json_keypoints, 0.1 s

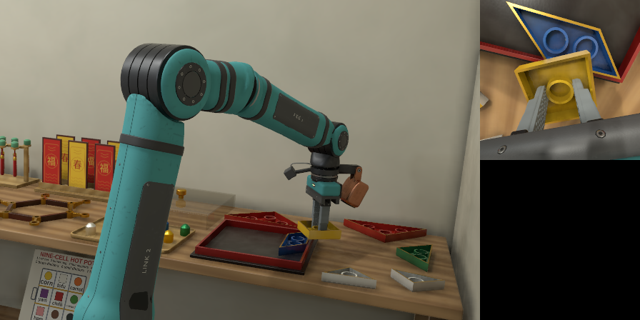R 708 -79 70, 0 0 -100, 70 72 0, 34. Camera -536 -620 468, 83 53 -18, 54 -84 7
{"arm": {"points": [707.5, -78.6, 189.5, 689.2, -98.3, 69.5, 727.1, -59.3, 69.6]}}

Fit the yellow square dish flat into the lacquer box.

{"arm": {"points": [646.8, -26.1, 188.6, 632.0, -45.7, 68.5, 661.1, -5.2, 68.6]}}
